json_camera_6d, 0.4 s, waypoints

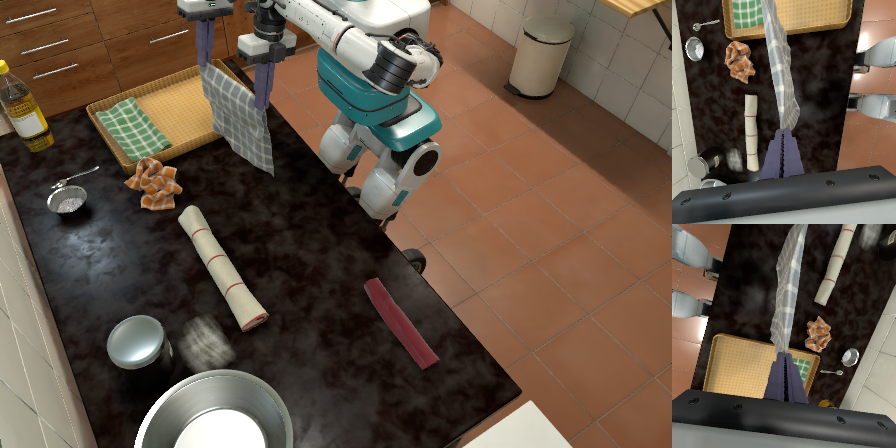R -335 -416 1432, -18 75 64, -71 35 -61, 2. L -174 -283 1320, -17 75 64, 71 -36 61, 2. Base. Camera 1897, 0 -64 -77
{"right": {"position": [-0.335, -0.416, 1.432], "rotation": [0.680, 0.566, -0.466, -0.711, 0.353, -0.608], "gripper": 0.002}, "left": {"position": [-0.174, -0.283, 1.320], "rotation": [-0.682, -0.560, 0.471, 0.711, -0.356, 0.606], "gripper": 0.002}, "base": [0.000, 0.000, 0.000]}

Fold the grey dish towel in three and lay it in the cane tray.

{"right": {"position": [-0.335, -0.417, 1.433], "rotation": [0.681, 0.565, -0.467, -0.710, 0.353, -0.609], "gripper": 0.000}, "left": {"position": [-0.175, -0.284, 1.321], "rotation": [-0.682, -0.559, 0.471, 0.710, -0.355, 0.608], "gripper": 0.000}, "base": [0.000, 0.000, -0.212]}
